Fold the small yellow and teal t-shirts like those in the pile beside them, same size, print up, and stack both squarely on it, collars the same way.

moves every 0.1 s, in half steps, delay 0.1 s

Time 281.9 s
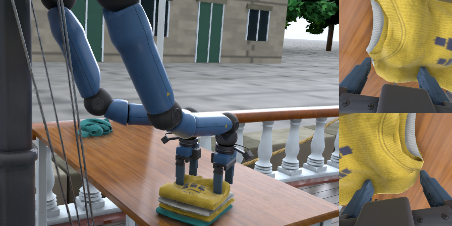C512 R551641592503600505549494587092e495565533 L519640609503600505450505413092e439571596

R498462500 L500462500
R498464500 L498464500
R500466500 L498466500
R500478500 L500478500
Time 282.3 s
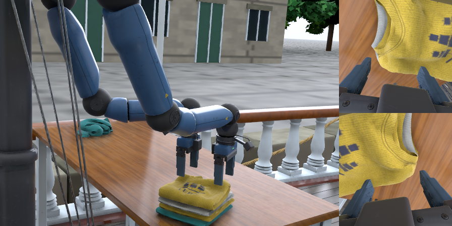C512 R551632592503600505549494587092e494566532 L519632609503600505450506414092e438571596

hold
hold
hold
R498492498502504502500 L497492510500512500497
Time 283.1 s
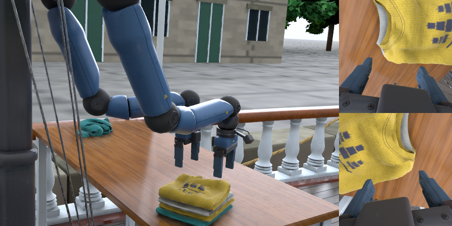C512 R550626592502600506554494584085e493567531 L519626613503600503436504423087e438571597

R490484495502508502500 L494482524500528502497
R484488497504508502500 L500490528500528502500
R478494500506510504500 L507498533498530502500
R474498500508510505500 L509500535496532502500
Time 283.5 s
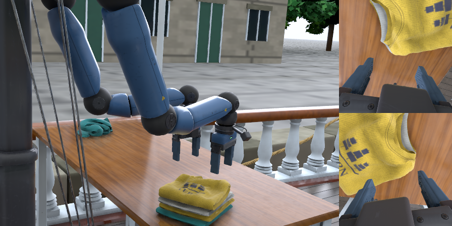C512 R547623591501600509559493580085e491568529 L518623619502600501421503439084e439571599

R474500500508510505497 L509500535496534502500
R474500500506510506500 L509500535498534502497
R474498502506510506496 L509500535498532502500
R474498502508510505500 L507500535498532502500
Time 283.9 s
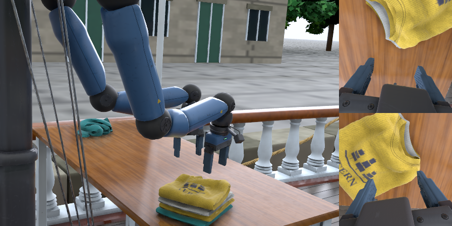C512 R541623591497599514566491575081e488570526 L520624626501600498408500462081e443569603

R472498500508508505500 L507500535498532502500
R474498500506508506500 L509500535496532502500
R474498500506510506500 L509500535496532502500
R474498500508510505500 L509500535498532502500
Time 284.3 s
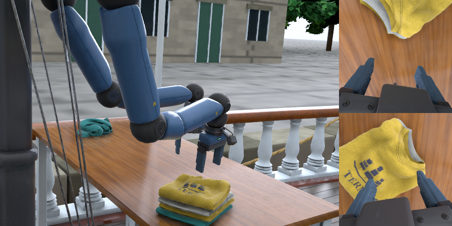C512 R535623591494598519571491570081e484572522 L522624634498600495401498486081e448566607

R474498500508510505497 L507500535498534502497
R474498500507510507500 L507500535498534502500
R474500500506510506500 L509500535498532502500
R474498500506510504500 L509500535498532502500
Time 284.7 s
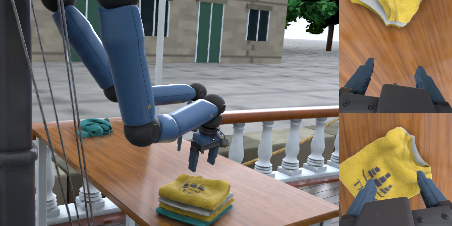C512 R529622591492597525577490563081e481574519 L524624642495600494401496511078e453562612

R474498500508510505496 L507500537496532502500
R474498500507510507500 L507500535496532502500
R474498500507510507500 L507500535498532502500
R474498500506510504500 L507500537498532502500
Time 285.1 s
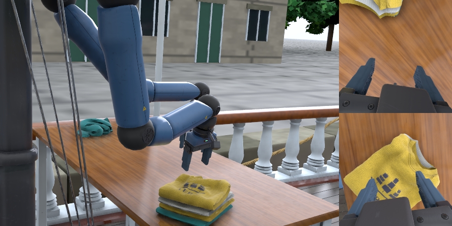C512 R524622591491595531582490556077e477575515 L526624650492599493407495536078e459556618

R474498500506510504500 L509500535498532502497
R474498500508510505500 L509500535498534502500
R478498500508508505500 L507500535498530502500
R486500499504504504500 L504500520498518500500
